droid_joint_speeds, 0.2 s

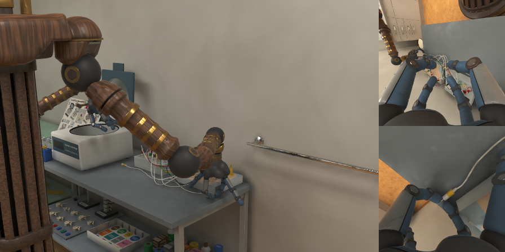R joints 61 48 -90 91 48 -91 29, 654 -337 8, -1 0 -100, 100 0 -1, 11, tips 0 -15 163, 146 0 158, 0 15 163, -145 0 159. L joints 83 47 -81 121 94 -92 -8, 521 227 277, -1 -71 -70, -70 50 -50, 45, tips 0 33 179, 32 0 179, 0 -32 179, -32 0 179. Torso joints 433. Base. Camera -650 -1413 755, 71 66 -24, 68 -73 -1

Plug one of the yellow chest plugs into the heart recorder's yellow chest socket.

[-0.01, -0.01, 0.00, -0.02, -0.01, 0.01, -0.01, 0.94, 0.000, 0.000, 0.000, 0.000, 0.000, 0.000, 0.000, 0.000, 0.000, 0.000, 0.000, 0.000, 0.00, 0.00, 0.00, 0.00, 0.00, 0.00, 0.00, 0.77, 0.000, 0.000, 0.000, 0.000, 0.000, 0.000, 0.000, 0.000, 0.000, 0.000, 0.000, 0.000, 0.000, 0.000, 0.000, 0.00]
